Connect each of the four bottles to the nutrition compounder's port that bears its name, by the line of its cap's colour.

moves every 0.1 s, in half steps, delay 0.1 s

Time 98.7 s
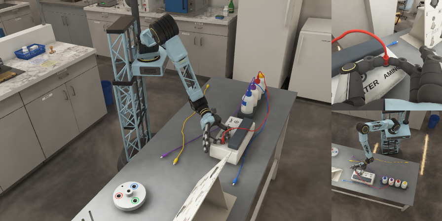C532 R560726537536536414408502462008t500481658i530595677m500513661r470595677e493594594

Rt500499500m500501500
Rt500499500
Rm500501500
Rt500495500i500502499m500505500r500502499
Rt500491500i500516491m500511499r500516491
Ri500522487r500521488
Rt500497500i500522486m500505499r500520487
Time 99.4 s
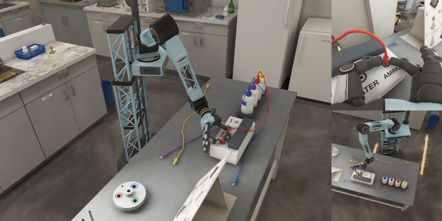C532 R561727537536536414408502462022t500475658i530604672m500521661r470604672e493594594

Rt500501500i500514489m500500499r500513490
Rt500503500i500508493r500509492
R497498510t500499500i500505496m500502500r500507494
R490496524
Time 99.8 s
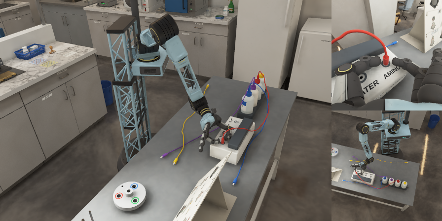C532 R560727537536536414408502462025t500474658i530622659m500523660r470621660e493593595

R482492545i500502499
R474488565
R466486581
R461486590499498502500i500501499
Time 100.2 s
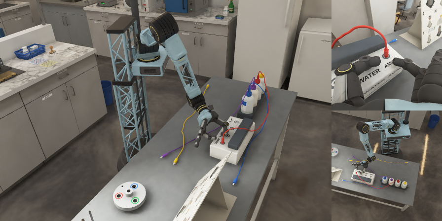C532 R556725548536536414408502462029t500472658i530624658m500525660r470625657e492590596

R462478575502492510500e491464518
R469462540503484521500e479430537
R477452506502480528500
R487452482503478529500
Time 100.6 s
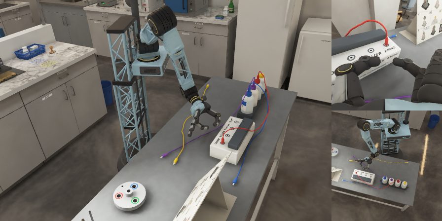C532 R548718561539541418411493454030t500472657i530623658m500525660r470625657e489577603

R493454470505476530500
R492452467504476531500
R493452465504476531500
R495452466505476530500
